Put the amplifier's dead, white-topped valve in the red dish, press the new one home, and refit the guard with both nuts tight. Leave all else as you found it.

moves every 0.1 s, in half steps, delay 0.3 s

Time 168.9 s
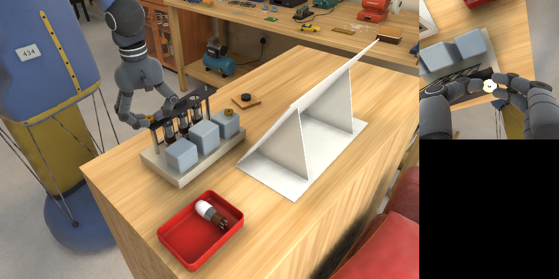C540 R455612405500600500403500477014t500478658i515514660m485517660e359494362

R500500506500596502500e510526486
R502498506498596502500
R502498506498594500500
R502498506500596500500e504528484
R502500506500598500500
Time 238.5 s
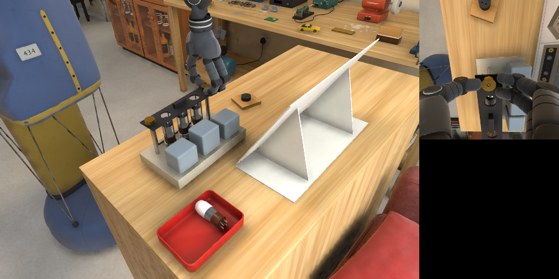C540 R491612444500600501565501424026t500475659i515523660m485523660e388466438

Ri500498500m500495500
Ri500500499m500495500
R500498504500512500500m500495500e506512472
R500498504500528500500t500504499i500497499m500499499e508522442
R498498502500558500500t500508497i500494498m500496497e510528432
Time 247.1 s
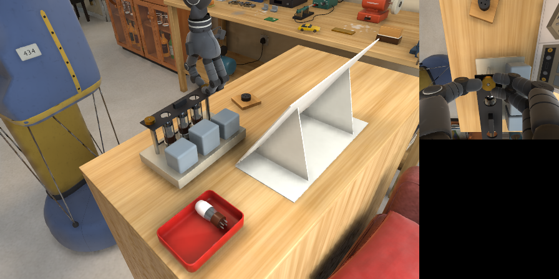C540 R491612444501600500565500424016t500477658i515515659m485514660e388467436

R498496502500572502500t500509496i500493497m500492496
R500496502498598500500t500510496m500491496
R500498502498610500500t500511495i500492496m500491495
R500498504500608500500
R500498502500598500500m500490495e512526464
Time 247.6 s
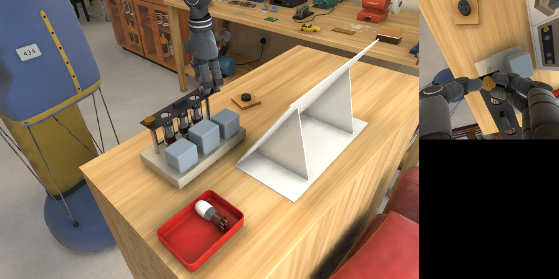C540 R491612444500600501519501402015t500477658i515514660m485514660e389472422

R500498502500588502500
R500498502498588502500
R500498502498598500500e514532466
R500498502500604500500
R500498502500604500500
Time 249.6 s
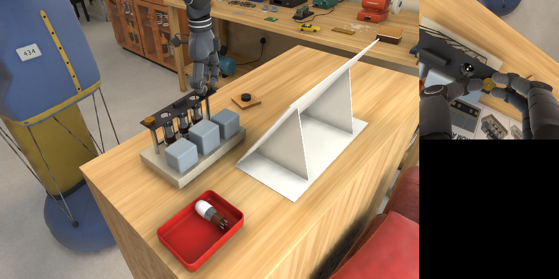C540 R491612444501600500546499589014t500478658i515514660m485514661e398507387

R500500502500598500500
R500500502500596500500e506510500
R500500502500590502500e500490508
R500500502500562500500
R500500500500528500500i500494496m500486493
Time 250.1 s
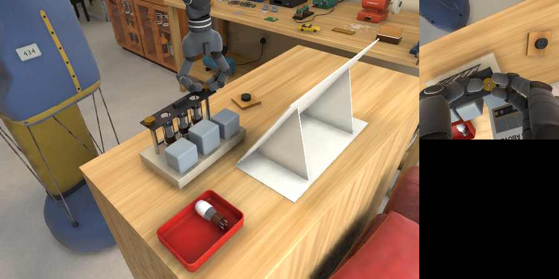C540 R491612444501600500598499518014t500478658i515514660m485515661e400512384

hold
R498498498
Rt500509496i500497498m500487494
Rt500504499i500499499m500494498
Rt500499500i500501500m500499500
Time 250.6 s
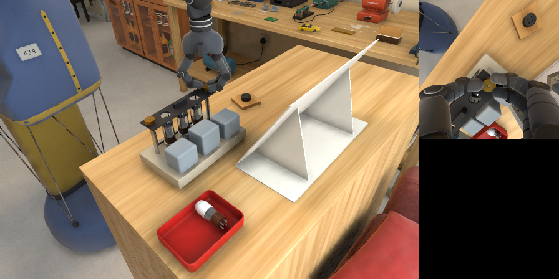C540 R491612444500600500599500490015t500477658i515512660m485518661e400512385

Rt500498500i500502500m500501500
Rt500497500i500503500m500502500
Rt500496500i500504500m500503500
Rt500491501i500515500m500510499
Rt500493501i500515499m500508499
Rt500498500i500513499
R500498504t500502500i500504500
Ri500499501
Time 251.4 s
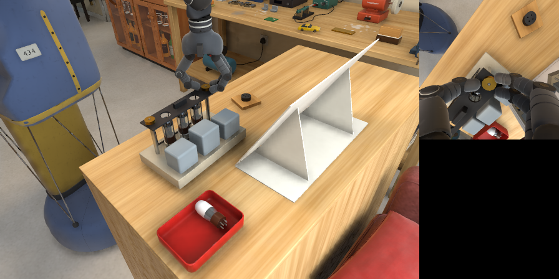C540 R491612443500600500599500489034t500469659i515525660m485526661e400512385

hold
Ri500498500
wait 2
R500480504t500494500i500506500m500506500e492474512
R500460504500496498500t500491506i500514512m500514511e482442526
R498442504498472492500t500484515i500516516m500516515e462414530
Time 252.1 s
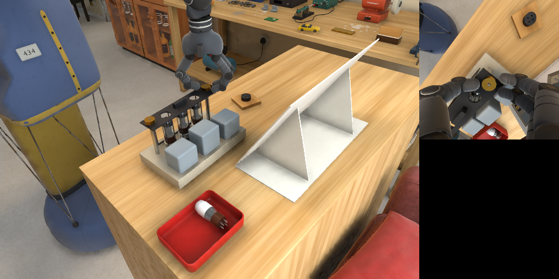C540 R491612444500600500599500489035t500471659i515528660m485528661e400512385

R494436504496448488500t500476516i500521513m500520513e452418516
R486438504494430484500t500473510i500522506m500522506e444436496
R480446502492416480500t500473504i500529503m500529504e436446480
R470454502488410478500t500475500i500527501m500527501e432456468
R460460506484412478500m500518500e434470458
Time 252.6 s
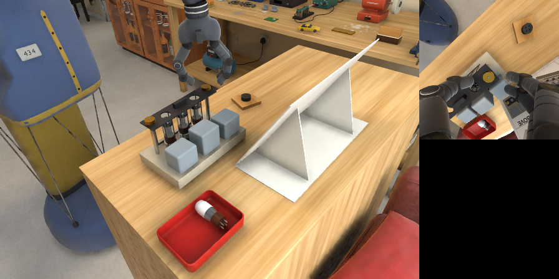C540 R490600444507600499599494516079t500448675i515550676m485550676e389492390

R450466508478412480500t500490500i500508500
R446470508474412480500t500496500
R444470508470412480500e424464474
R444470506468414482500t500501500e422466478
R444470508464416482500e424468480
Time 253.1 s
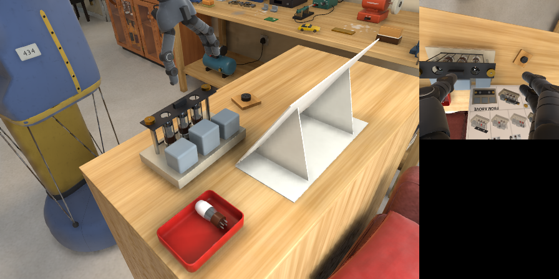C540 R481589444528596497551488585140t500418677i515581678m485580678e369481381

R444472508462420482500e426470482
R446472508458422482500e428472484
R448474506456426484500e432478486
R456478506462442486500e444484488
R470482506474462490500e460492488
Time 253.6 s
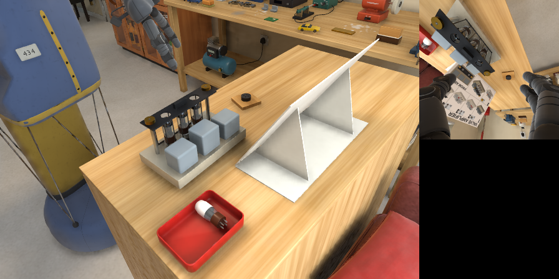C540 R466582446548588496475518595140t500418677i515581678m485580678e349471378

R486490504488480496500e480498492
R496496502496494500500e492502492
hold
hold
hold
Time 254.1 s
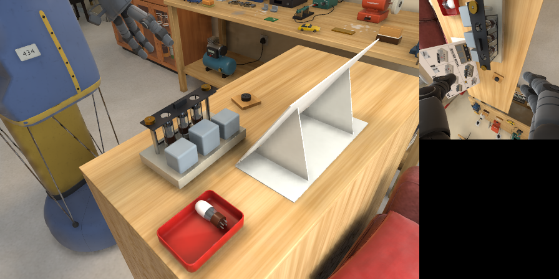C540 R458577447558581495444544571140t500418677i515581678m485580678e340468377

hold
hold
hold
hold
hold
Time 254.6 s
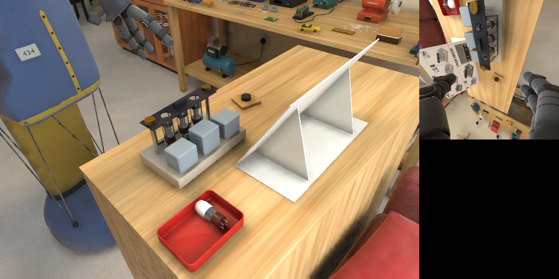C540 R458577447557582495445543571140t500418677i515581678m485580678e340468377

hold
hold
hold
hold
hold
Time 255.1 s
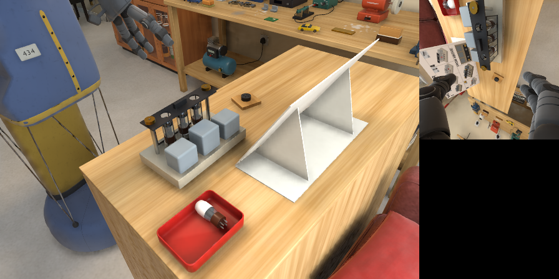C540 R458577447557582495445543571140t500418677i515581678m485580678e340468377

done
